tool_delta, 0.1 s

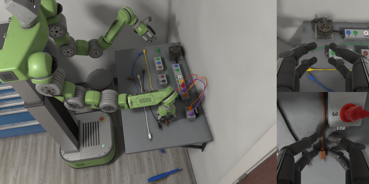R 93 1231 643, 0 100 0, 99 0 12, 21, tips 18 -19 147, 18 18 146, -18 18 146, -18 -19 147. L 32 1052 1151, 61 78 8, 14 -1 -99, 24, tips 18 20 146, 18 -20 146, -18 -20 147, -18 20 147. Base. Camera 1246, -5 82 56, 100 6 0

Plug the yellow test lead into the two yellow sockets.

R500499502500500500492t500505500i500495500m500495500r500505500 L500500500500500500501t500500500i500500500m500500500r500500500 B500500500
